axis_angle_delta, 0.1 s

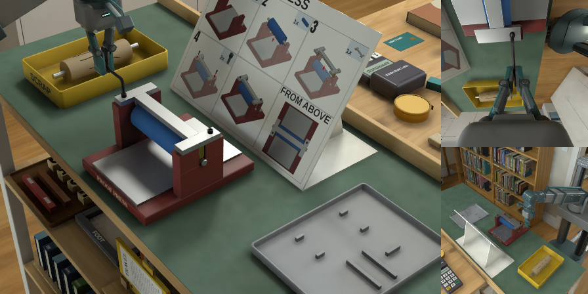R 616 -75 162, -1 0 -100, -100 2 1, 3. Base. Camera 70 -1090 832, 50 62 -60, 78 -62 0

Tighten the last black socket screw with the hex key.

position: 1.4 -0.2 0.0; rotation: 0.00 -0.03 -1.00 13.0; gripper: 0.0
base: 0.0 0.0 0.0
